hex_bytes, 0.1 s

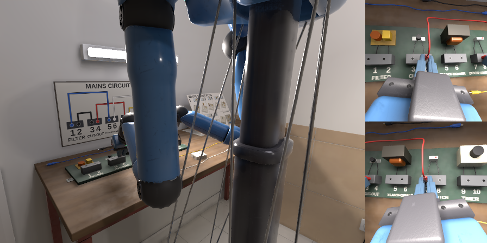R -131 323 936, -54 74 39, 59 0 81, 9. L -264 323 808, -38 73 57, 83 0 55, 9. Base. Camera 384, 0 22 98, 100 -1 0

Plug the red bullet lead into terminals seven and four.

8048007FB800800800FFF8048007FB800800800FF3800800800
